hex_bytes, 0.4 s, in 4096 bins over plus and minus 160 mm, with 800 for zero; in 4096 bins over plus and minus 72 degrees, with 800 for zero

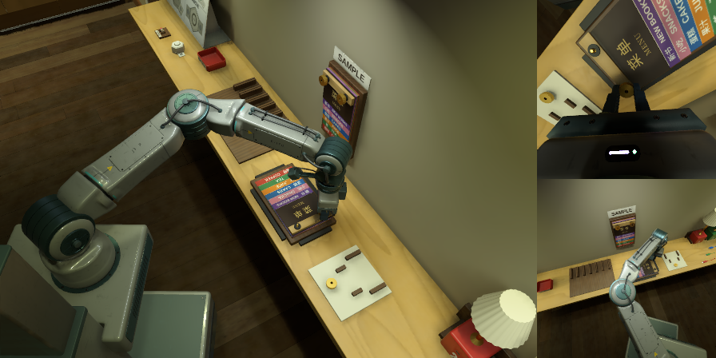R 135 937 618, -1 100 0, 8 0 100, 24. Base. Camera 984, -1 79 61, 100 1 0

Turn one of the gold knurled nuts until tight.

7FF8068017F7800813AEC800800800
